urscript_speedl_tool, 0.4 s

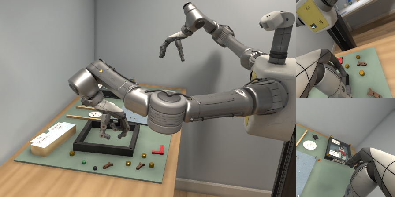R 147 357 1596, 0 100 0, -85 0 53, 104, tips 9 -10 133, 25 112 135, 7 113 135, -11 113 131. L -89 535 1002, 3 100 -8, -97 1 -25, 13, tips 16 -29 122, 18 -71 124, 7 -47 80, -11 -43 71. Base. Camera 635, 2 35 94, 100 -6 0

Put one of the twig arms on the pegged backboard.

speedl(in_tool([-0.001, 0.000, 0.000, 0.00, 0.00, 0.00]), a=5) # right
rq_move(0) # right
set_thumb([0.000, 0.000, 0.000]) # right
set_index([0.000, 0.000, 0.000]) # right
set_middle([0.000, 0.000, 0.000]) # right
set_ring([0.000, 0.000, 0.000]) # right
speedl(in_tool([0.026, 0.018, 0.102, -0.16, 0.04, 1.52]), a=5) # left
rq_move(228) # left
set_thumb([-0.001, -0.003, 0.000]) # left
set_index([-0.002, -0.006, 0.002]) # left
set_middle([0.000, 0.000, 0.001]) # left
set_ring([0.000, -0.002, 0.000]) # left
set_base([0.000, 0.000, 0.000])
